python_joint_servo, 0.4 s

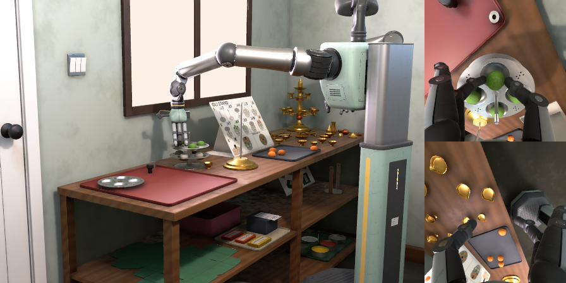R joints 127 59 -133 107 -75 15 -47, 489 -383 199, -1 0 -100, -100 0 1, 69, tips 0 -44 145, 23 101 131, 0 43 147, -23 101 131. L joints 105 55 -129 58 -70 22 -110, 565 573 121, 0 -1 -100, 91 -42 1, 31, tips 0 25 145, 23 -89 140, 0 -23 146, -23 -89 140. Torso joints 732. Base. Camera -1413 1855 532, 79 -59 -17, -60 -80 0
right.servo_j([2.216, 1.023, -2.313, 1.870, -1.315, 0.258, -0.818])
right.gripper.move(0.069)
right.move_thumb(0.000, -0.044, 0.145)
right.move_index(0.023, 0.101, 0.131)
right.move_middle(0.000, 0.043, 0.147)
right.move_ring(-0.023, 0.101, 0.131)
left.servo_j([1.829, 0.952, -2.259, 1.018, -1.226, 0.383, -1.928])
left.gripper.move(0.031)
left.move_thumb(0.000, 0.025, 0.145)
left.move_index(0.023, -0.089, 0.140)
left.move_middle(0.000, -0.023, 0.146)
left.move_ring(-0.023, -0.089, 0.140)
torso.move(0.732)
base.move(0.000, 0.000, 0.000)

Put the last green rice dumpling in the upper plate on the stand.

right.move_index(0.023, 0.104, 0.128)
right.move_ring(-0.023, 0.103, 0.129)
left.servo_j([1.830, 0.955, -2.257, 1.028, -1.226, 0.378, -1.921])
left.gripper.move(0.016)
left.move_thumb(0.000, 0.022, 0.144)
left.move_index(0.023, -0.093, 0.136)
left.move_middle(0.000, -0.018, 0.145)
left.move_ring(-0.023, -0.094, 0.136)
base.move(0.000, 0.000, -0.001)
